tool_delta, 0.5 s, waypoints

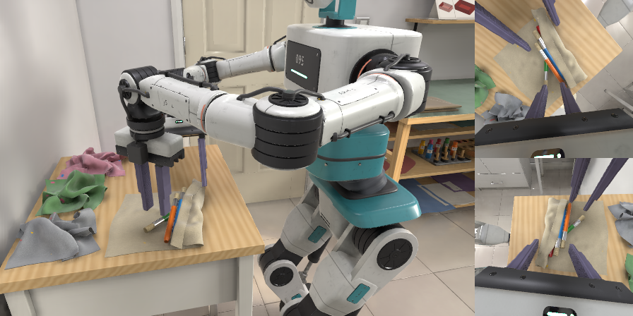R -125 413 756, 10 88 -46, -99 7 -8, 79. L -169 395 625, 0 100 5, 91 2 -42, 33. Base. Camera 1270, 0 41 91, 100 0 0

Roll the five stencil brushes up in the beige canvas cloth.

R497500537500500500504 L506481531497495521496 B500500500
